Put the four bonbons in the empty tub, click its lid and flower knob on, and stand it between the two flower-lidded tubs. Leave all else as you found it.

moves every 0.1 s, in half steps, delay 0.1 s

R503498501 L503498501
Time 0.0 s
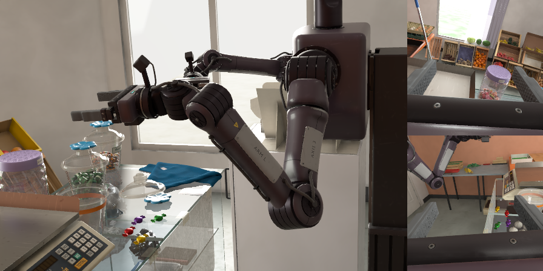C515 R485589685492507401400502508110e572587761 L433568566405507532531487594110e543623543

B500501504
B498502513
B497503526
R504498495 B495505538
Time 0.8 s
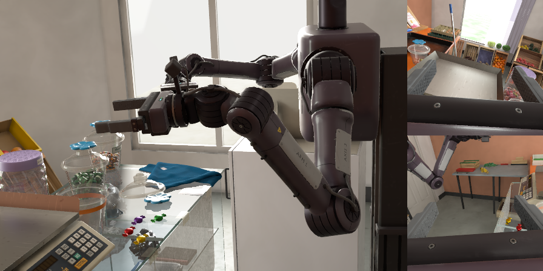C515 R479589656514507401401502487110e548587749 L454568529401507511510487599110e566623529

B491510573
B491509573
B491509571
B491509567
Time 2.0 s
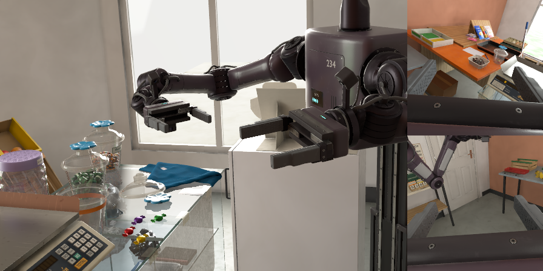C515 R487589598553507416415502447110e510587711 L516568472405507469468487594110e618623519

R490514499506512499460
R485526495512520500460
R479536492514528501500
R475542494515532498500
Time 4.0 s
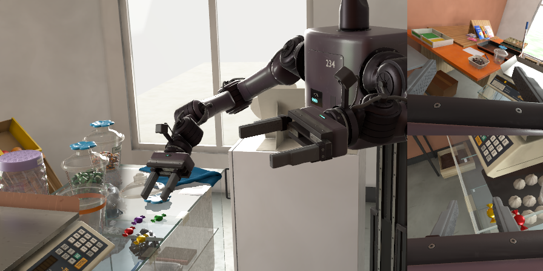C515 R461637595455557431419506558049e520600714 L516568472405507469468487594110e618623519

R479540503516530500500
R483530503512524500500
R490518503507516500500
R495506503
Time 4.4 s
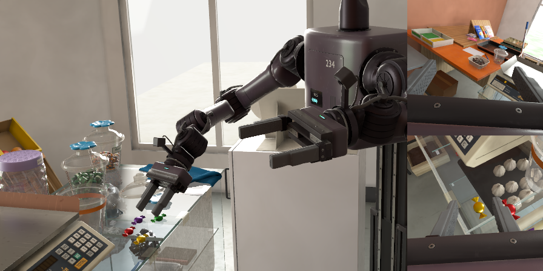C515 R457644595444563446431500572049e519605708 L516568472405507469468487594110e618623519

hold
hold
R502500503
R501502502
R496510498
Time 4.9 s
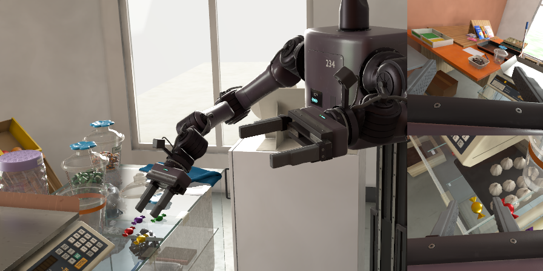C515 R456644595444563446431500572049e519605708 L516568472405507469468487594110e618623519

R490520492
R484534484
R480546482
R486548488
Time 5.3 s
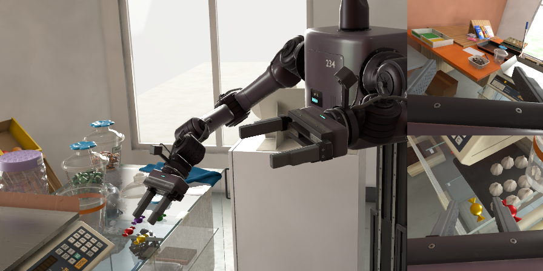C515 R453651592444563446431500572049e518608704 L516568472405507469468487594110e618623519

R494542494
R500530500
R501516502
R501508502
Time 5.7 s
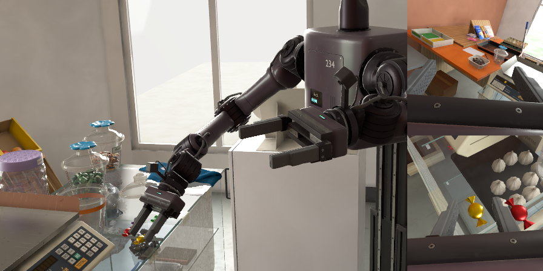C515 R451659591444563446431500572049e518610702 L516568472405507469468487594110e618623519

hold
hold
R502498503500500500472
hold
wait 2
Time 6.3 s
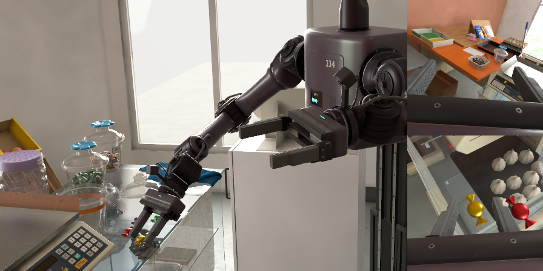C515 R451660591444563446431500572049e518610702 L516568472405507469468487594110e618623519

hold
hold
hold
hold
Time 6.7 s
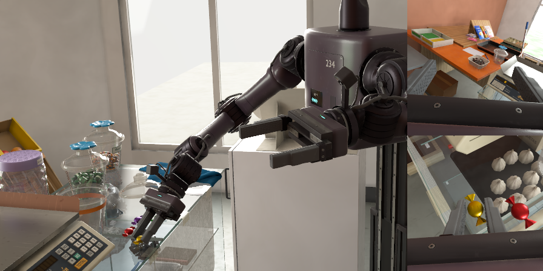C515 R451660591444563446431500572026e518610702 L516568472405507469468487594110e618623519

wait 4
R502498503
hold
hold
hold
R500482504502502496500
R496462505505504492500
R486440508507508489500
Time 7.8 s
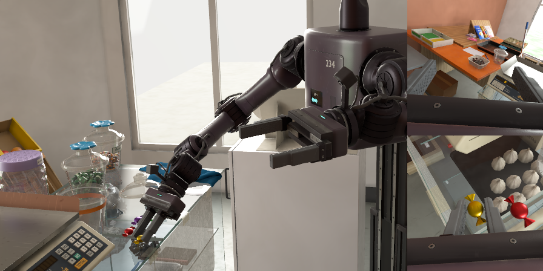C515 R451657591445565447432501573026e517609701 L516568472405507469468487594110e618623519

R479422512511510484500
R473414517513512483500
R466414518513512483500
R458418519513512483500
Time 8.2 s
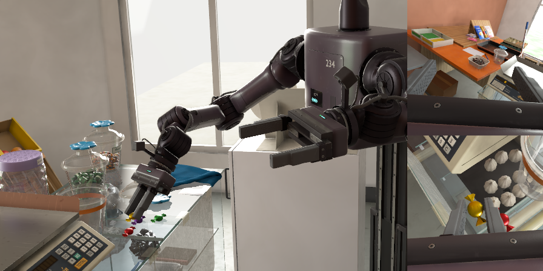C515 R446641594449574457438502578026e509604692 L516568472405507469468487594110e618623519

R450424521515512482500
R443434525514512480500e443414444
R437444527512512481500e447392459
R426460533513512483500e459392459
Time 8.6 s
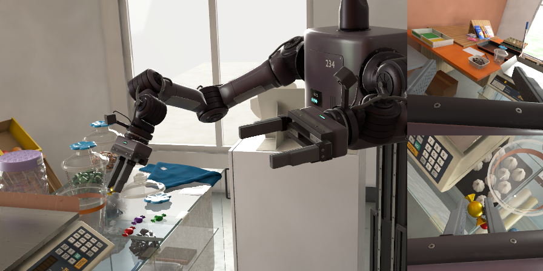C515 R434625598457585469445502584026e497587680 L516568472405507469468487594110e618623519

R422478533513510483500e471398448
R425498531511510487500e481418434
R435514528509510488500e492440425
R453522523508508490500e500458423
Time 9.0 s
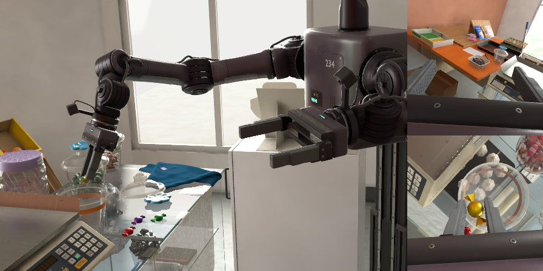C515 R417623604466592480452501588026e492568667 L516568472405507469468487594110e618623519

R470518516506506494500
R487514510
R500506507
hold
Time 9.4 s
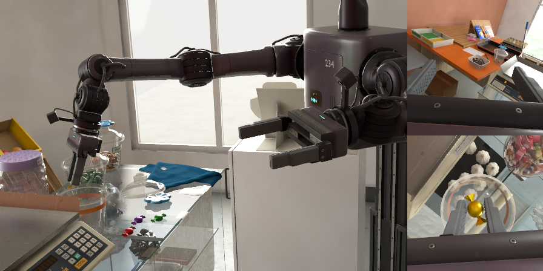C515 R411626606470594485455500589026e493565659 L516568471405507469468487594110e618623519

hold
hold
hold
hold
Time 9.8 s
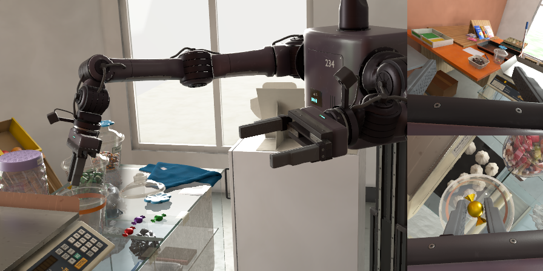C515 R411626607469594485455500589026e493565659 L516568472405507469468487594110e618623519

R507500503
hold
hold
hold
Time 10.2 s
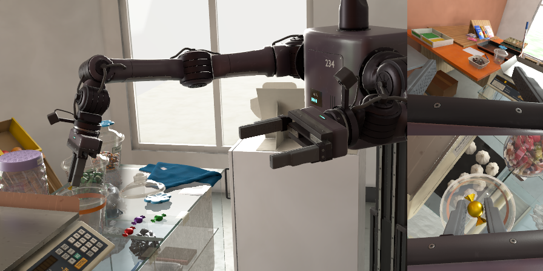C515 R411626607470594485455500589026e493566660 L516568472405507469468487594110e618623519

hold
R507514503
R507530503
R506552506
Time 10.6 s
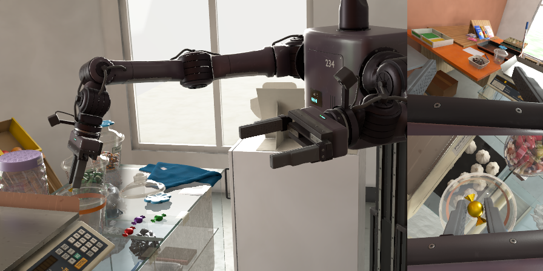C515 R412630606470594485455500589026e493568660 L516568472405507469468487594110e618623519

R505566509
R505568509
R505558504
R507540503
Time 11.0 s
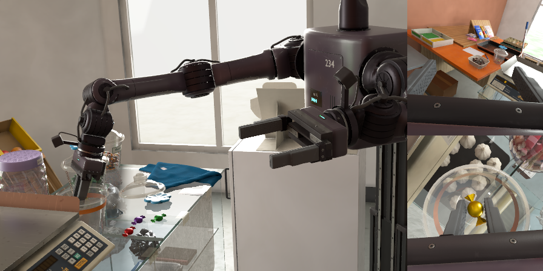C515 R412644607470594485455500589026e493575661 L516568472405507469468487594110e618623519

R504520502500500500514
R503508505
R504500502
hold
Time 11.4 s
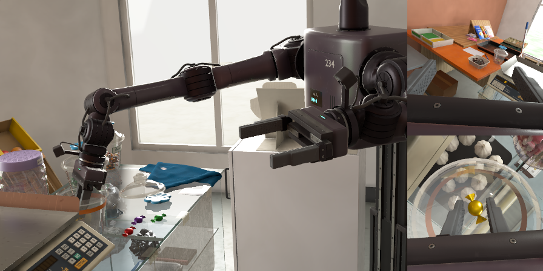C515 R412648607470594485455500589040e494576661 L516568472405507469468487594110e618623519

hold
hold
hold
hold
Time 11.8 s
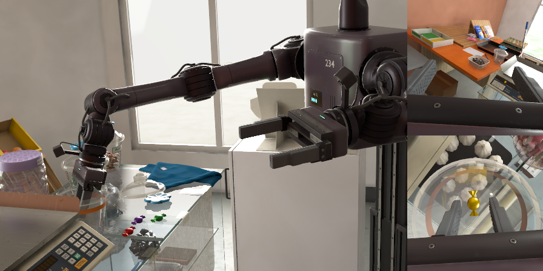C515 R412647607470594485455500589040e494576660 L516568472405507469468487594110e618623519

R503496505
hold
hold
hold
R505482504
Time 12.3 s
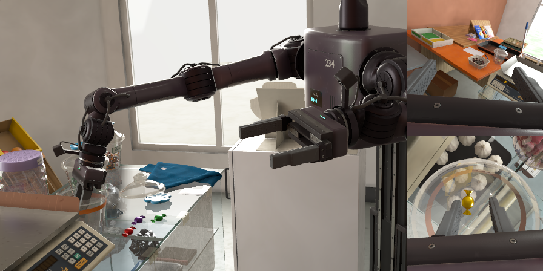C515 R412647607470594485455500589040e494576661 L516568472405507469468487594110e618623519

R505460504
R505434504
R509420504499500503512
R524424509495496508500
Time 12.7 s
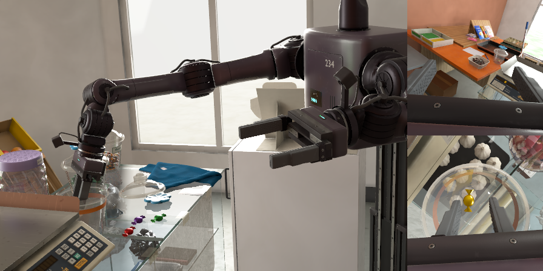C515 R412637607469594485455500589040e493571664 L516568472405507469468487594110e618623519

R538438517492492510500
R548460525489488513500
R556478527486486515500
R565494526486486515500
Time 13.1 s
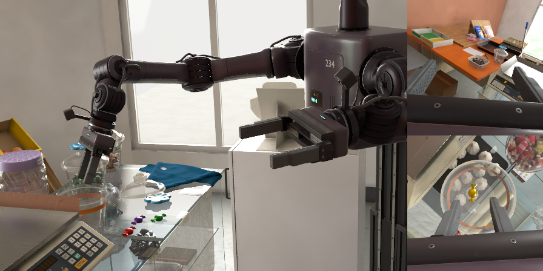C515 R420625611462589476449501586052e495575686 L516568472405507469468487594110e618623519

R572506522484484519500
R577524515483482522500
R574540502483480522500
R564554490483480522500
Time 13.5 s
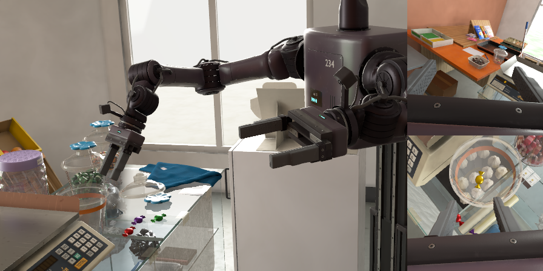C515 R436628615453579461439502579052e507583709 L516568472405507469468487594110e618623519

R550564479483482522500
R538564475484482519500
R524548478488486514500
R514530485492492510500
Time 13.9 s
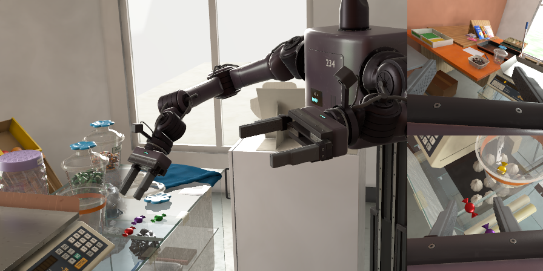C515 R446642610448566446428501570052e515588717 L516568472405507469468487594110e618623519

R508512493
R504502500499500503500
hold
R501498502
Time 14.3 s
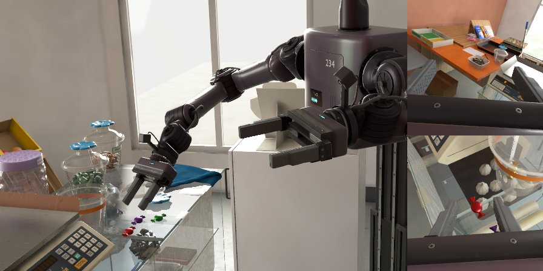C515 R447644608447563443427500568052e516589717 L516568472405507469468487594110e618623519

hold
hold
R500498500
R497500499
hold
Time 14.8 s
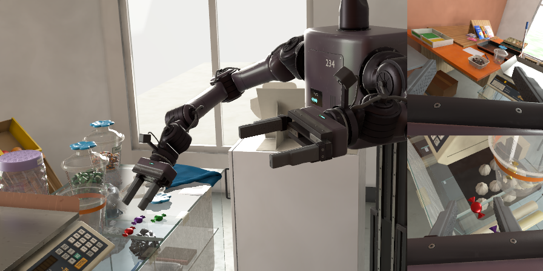C515 R447644608447563443427500568052e516589717 L516568472405507469468487594110e618623519

hold
R503498501
hold
R499504498
R496514493
R490528487
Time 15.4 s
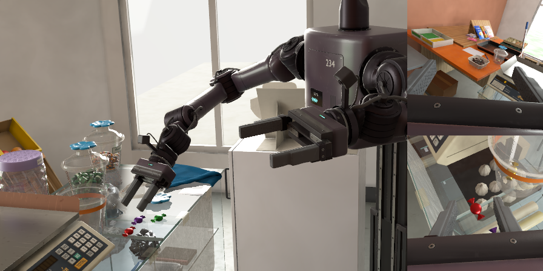C515 R446646607447563443427500568052e515590715 L516568472405507469468487594110e618623519

R484542482
R487546482498498501500
R491544489
R496534498
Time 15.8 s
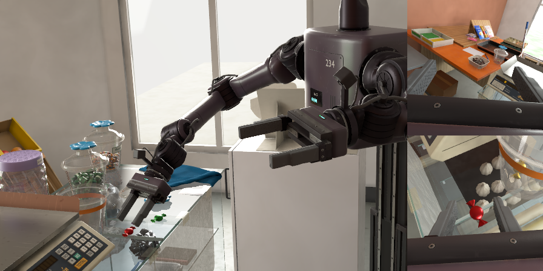C515 R442656603447563443426500568052e514595710 L516568472405507469468487594110e618623519

R501522502
R502510503
hold
R503500501
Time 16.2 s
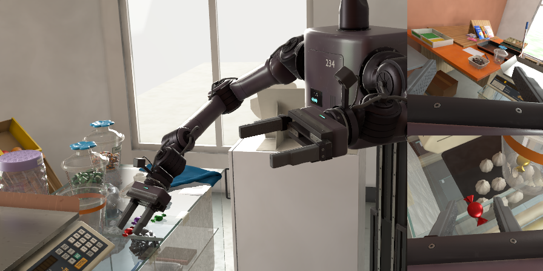C515 R442659603447563443426500568052e514597709 L516568472405507469468487594110e618623519

R502498499500500500470
hold
R501498502
hold
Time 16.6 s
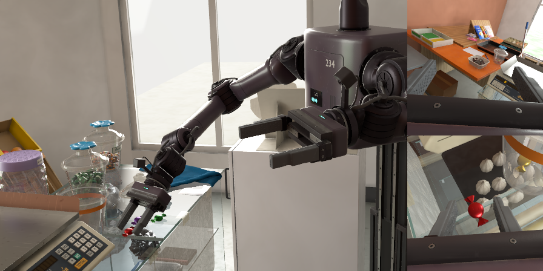C515 R442659603447563443426500568052e514597709 L516568472405507469468487594110e618623519

hold
hold
hold
hold
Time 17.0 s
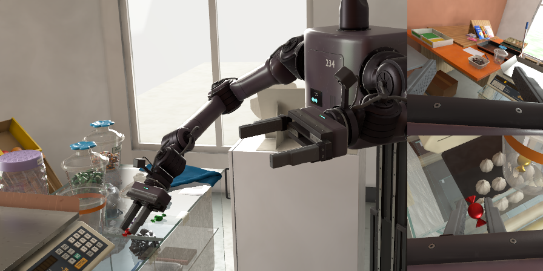C515 R442659603447563443426500568025e514597709 L516568472405507469468487594110e618623519

hold
R501500502500500500495
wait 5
R503482501502502496500
R503464501505506492500
R499436498509508488500
R501420497514510485500
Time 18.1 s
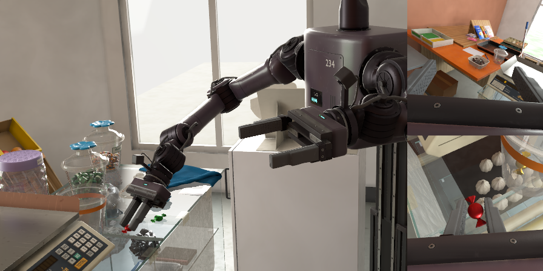C515 R443654603448566446428501570025e511594708 L516568472405507469468487594110e618623519

R496410498516512484500
R492412498515512482500
R483418499515510482500e452460440
R473426502513510483500e455454436
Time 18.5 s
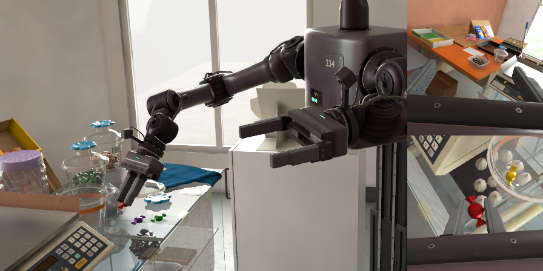C515 R441635602453578458434502575025e502587699 L516568472405507469468487594110e618623519

R457438507513510483500
R445454510514510485500
R436472513514510485500e469442425
R426486517514512485500e475438419
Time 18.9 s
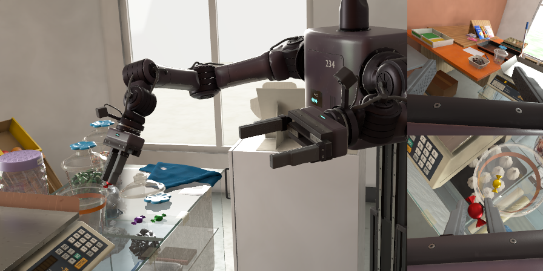C515 R430624603461587469440502580025e495575684 L516568472405507469468487594110e618623519

R427498518512512486500
R437512515511510487500
R453516512507506491500
R471512510505504497500e503472435
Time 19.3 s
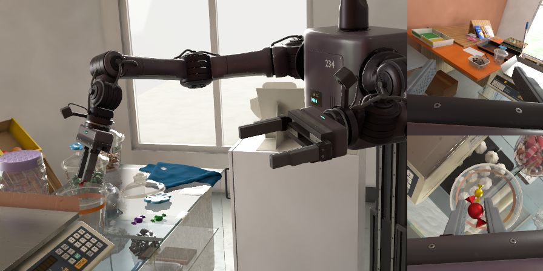C515 R415624606470593480447501585025e492566665 L516568472405507469468487594110e618623519

R486506508
R497498507
R504500507500500500500
hold
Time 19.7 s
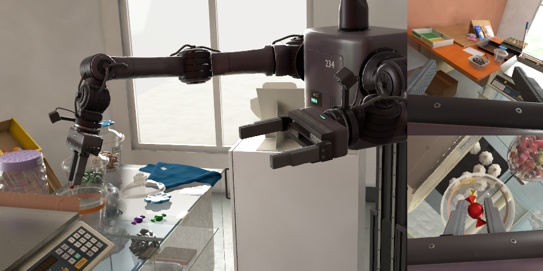C515 R412625607470594482448500585025e492564662 L516568472405507469468487594110e618623519

hold
hold
R504500502
R504504502
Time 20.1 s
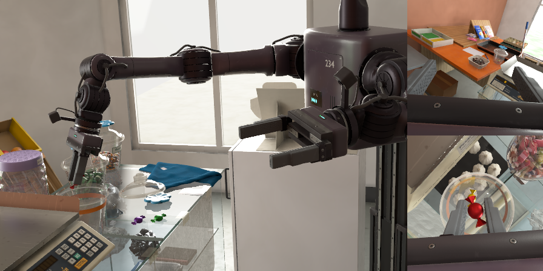C515 R412626607471594482448500585025e492564662 L516568472405507469468487594110e618623519

R505518504
R505538504
R502558503
R502570503
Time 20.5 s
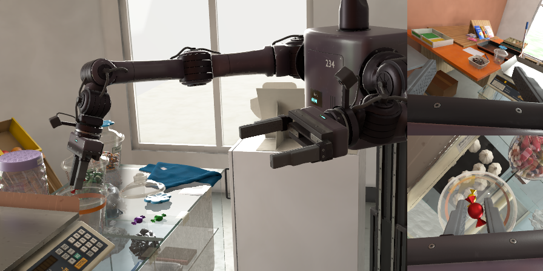C515 R412632607471594482448500585025e493568662 L516568472405507469468487594110e618623519

R504568502
R504554502
R504534502
R505518504500500500514
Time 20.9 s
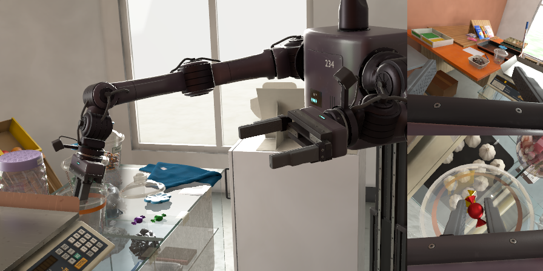C515 R412646606471594482448500585025e493574661 L516568472405507469468487594110e618623519

R506508506500500500500
hold
hold
hold
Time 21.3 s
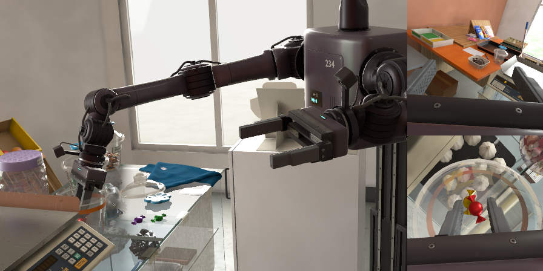C515 R412647607471594482448500585039e493574661 L516568472405507469468487594110e618623519

hold
hold
hold
hold
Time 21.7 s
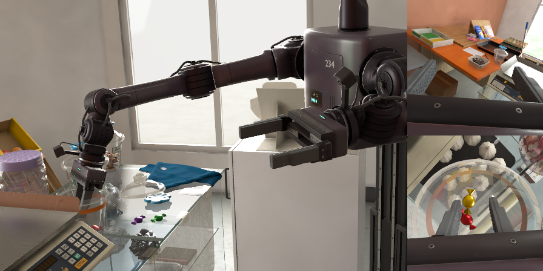C515 R412647607471594482448500585039e493574661 L516568472405507469468487594110e618623519

hold
R505498504
R506498506
hold
hold
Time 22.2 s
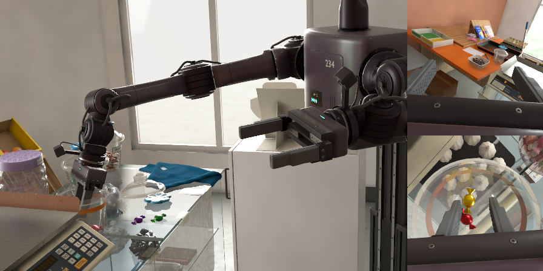C515 R412647607471594482448500585039e493574662 L516568472405507469468487594110e618623519

R504496502
R504480502
R505460504
R508434505
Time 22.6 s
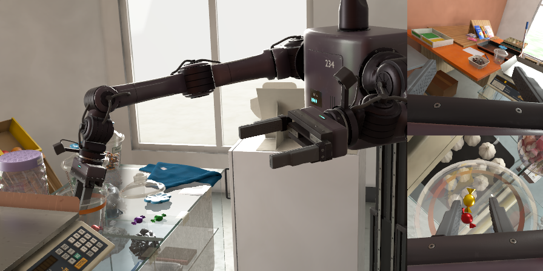C515 R412643607471594482448500585039e493572663 L516568472405507469468487594110e618623519

R510416505498500501513
R522418513494498506500
R538432521493496511500
R551458530489494513500
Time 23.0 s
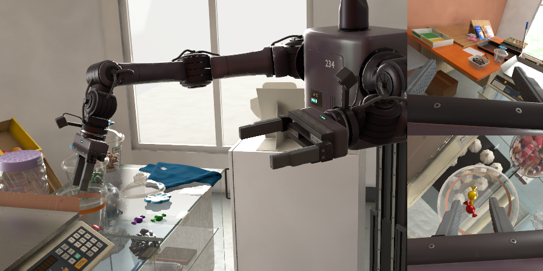C515 R417626609466592479447500585048e493569675 L516568471405507469468487594110e618623519

R562482533488494514500
R568500536487494517500e536542609
R576516536485492518500
R580532536484490519500
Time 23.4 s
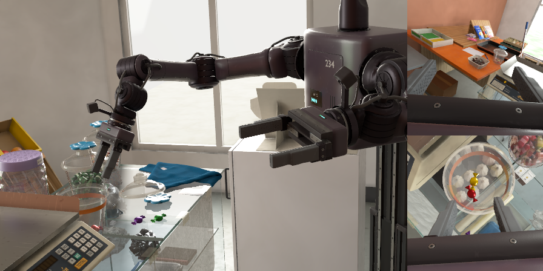C515 R431625616456584468443501582052e501576701 L516568472405507469468487594110e618623519

R577542535483490522500
R571552532483490522500
R565560526485490521500
R553560522485492518500
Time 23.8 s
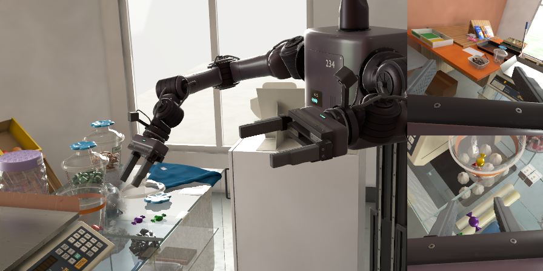C515 R447637623446571456437500577052e518580723 L516568472405507469468487594110e618623519

R534546514489494513500
R519528508493496509500
R508512502496498505500
hold
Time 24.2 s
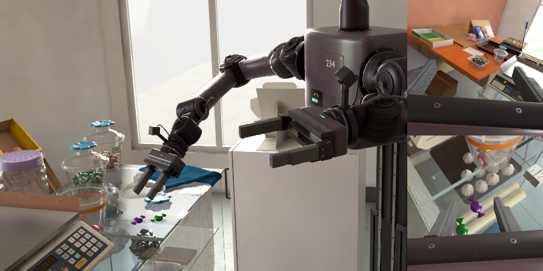C515 R452644626442565450434500576052e524580728 L516568472405507469468487594110e618623519

hold
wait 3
R500498500
hold
R500500500
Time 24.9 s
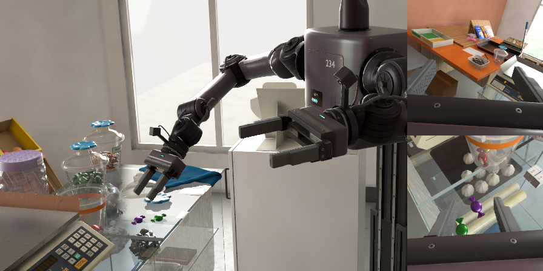C515 R451644625442564450434500575052e524580728 L516568472405507469468487594110e618623519

hold
hold
R498508497
R492520491
